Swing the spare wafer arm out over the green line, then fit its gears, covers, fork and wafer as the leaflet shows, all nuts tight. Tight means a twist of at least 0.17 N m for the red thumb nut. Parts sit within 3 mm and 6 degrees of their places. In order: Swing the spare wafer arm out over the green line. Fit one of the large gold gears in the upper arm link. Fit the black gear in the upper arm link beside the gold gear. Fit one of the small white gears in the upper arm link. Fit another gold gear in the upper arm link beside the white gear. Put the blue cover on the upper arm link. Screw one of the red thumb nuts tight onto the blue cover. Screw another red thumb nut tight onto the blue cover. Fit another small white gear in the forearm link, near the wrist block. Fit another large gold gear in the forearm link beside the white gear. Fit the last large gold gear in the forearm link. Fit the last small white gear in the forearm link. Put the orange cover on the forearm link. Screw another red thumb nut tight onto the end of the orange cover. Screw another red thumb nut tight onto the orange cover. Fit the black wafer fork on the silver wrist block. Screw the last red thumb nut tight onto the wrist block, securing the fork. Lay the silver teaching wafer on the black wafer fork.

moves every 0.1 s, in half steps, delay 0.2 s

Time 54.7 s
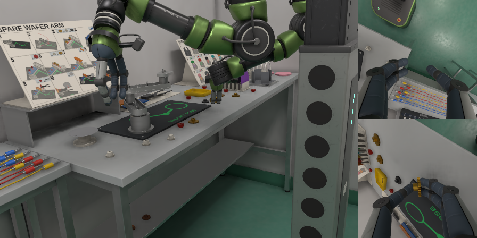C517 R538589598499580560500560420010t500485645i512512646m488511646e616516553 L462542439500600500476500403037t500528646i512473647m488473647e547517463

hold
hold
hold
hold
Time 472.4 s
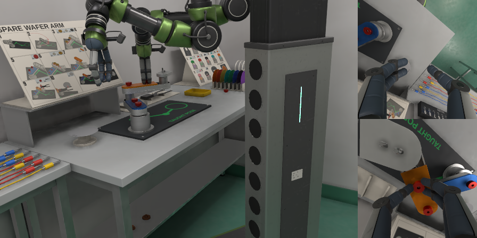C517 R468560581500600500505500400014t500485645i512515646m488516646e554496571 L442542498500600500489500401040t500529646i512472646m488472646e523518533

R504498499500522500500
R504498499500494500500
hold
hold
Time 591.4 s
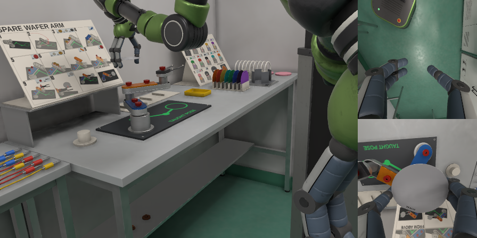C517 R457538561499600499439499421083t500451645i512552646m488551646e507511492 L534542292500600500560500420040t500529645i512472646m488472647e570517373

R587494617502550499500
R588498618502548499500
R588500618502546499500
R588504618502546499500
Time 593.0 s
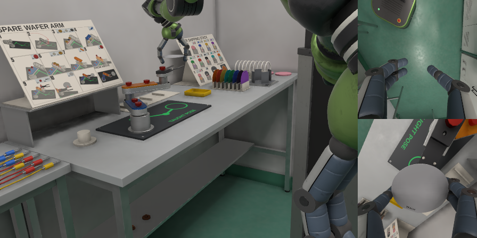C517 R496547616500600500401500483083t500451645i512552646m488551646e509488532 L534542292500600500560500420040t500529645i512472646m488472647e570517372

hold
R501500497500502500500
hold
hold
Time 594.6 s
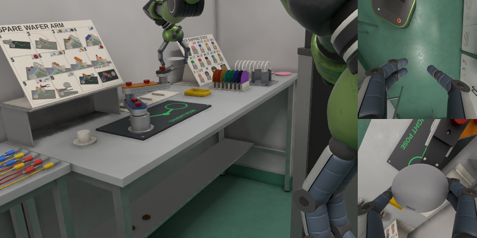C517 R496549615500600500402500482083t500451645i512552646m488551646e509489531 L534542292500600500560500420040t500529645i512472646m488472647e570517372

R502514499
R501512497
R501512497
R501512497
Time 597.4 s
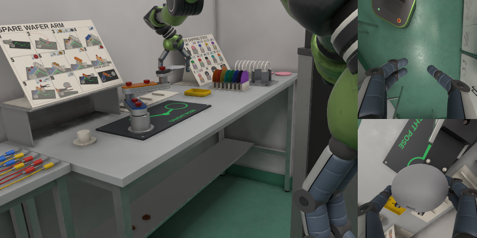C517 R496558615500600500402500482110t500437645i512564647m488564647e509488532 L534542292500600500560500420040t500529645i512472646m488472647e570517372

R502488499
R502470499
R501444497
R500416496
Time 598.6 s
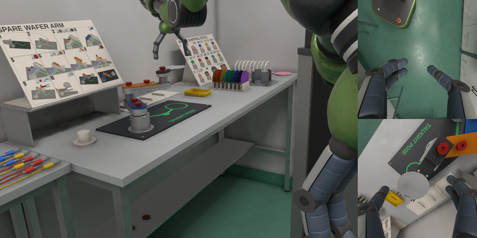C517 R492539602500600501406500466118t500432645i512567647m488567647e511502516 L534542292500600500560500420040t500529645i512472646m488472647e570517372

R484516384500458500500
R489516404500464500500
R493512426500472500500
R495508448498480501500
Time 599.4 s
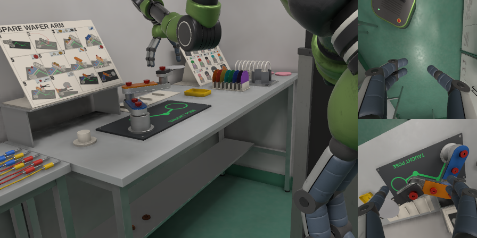C517 R488542575500600500423500436118t500432645i512567647m488567647e517513494 L534542292500600500560500420040t500529645i512472646m488472647e570517372

hold
hold
hold
R502500499
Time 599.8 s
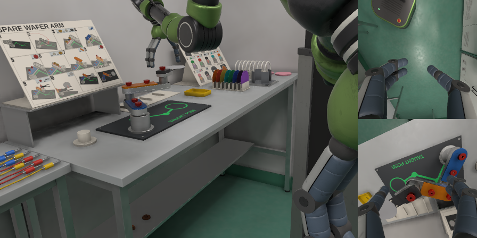C517 R487542574500600500424500435118t500432645i512567647m488567647e518513493 L534542292500600500560500420040t500529645i512472646m488472647e570517372

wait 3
R522498485
R544496468
R568494453
R581492443
R586492439
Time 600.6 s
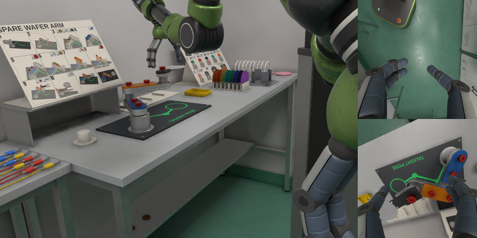C517 R491542571500600500424500435118t500432645i512567647m488567647e521515489 L534542293500600500560500420040t500529645i512472646m488472647e570517372

R586494439
R574494446
R561496457
R545496468
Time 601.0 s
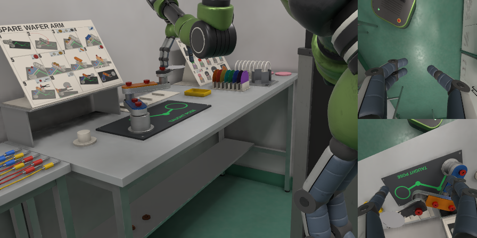C517 R504541562500600500424500435118t500432645i512567647m488567647e528517478 L534542292500600500560500420040t500529645i512472646m488472647e570517372

R536498476
R522498485
hold
hold
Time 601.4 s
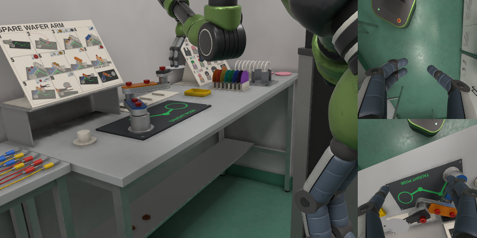C517 R511541557500600500424500435118t500432645i512567647m488567647e531518473 L534542292500600500560500420040t500529645i512472646m488472647e570517372

hold
hold
hold
hold
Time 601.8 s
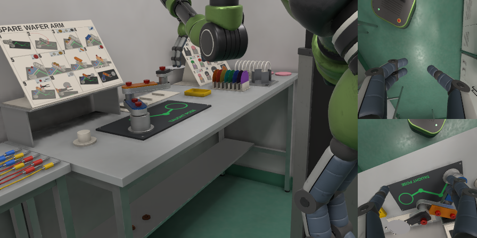C517 R512541556500600500424500435118t500432645i512567647m488567647e531518473 L534542292500600500560500420040t500529645i512472646m488472647e570517372

hold
hold
hold
hold
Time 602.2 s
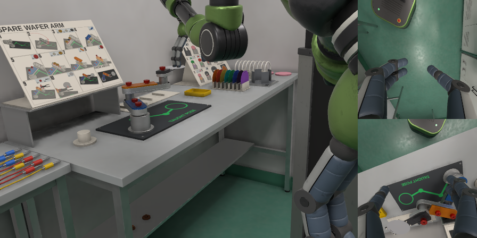C517 R512541556500600500424500435118t500432645i512567647m488567647e531518473 L534542292500600500560500420040t500529645i512472646m488472647e570517372

hold
hold
hold
hold
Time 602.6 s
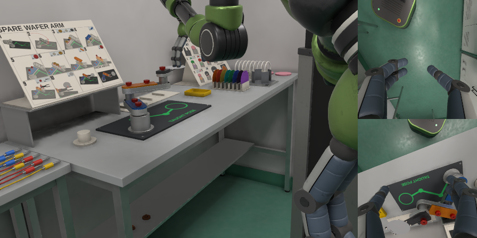C517 R512541556500600500424500435118t500432645i512567647m488567647e531518473 L534542292500600500560500420040t500529645i512472646m488472647e570517372

done
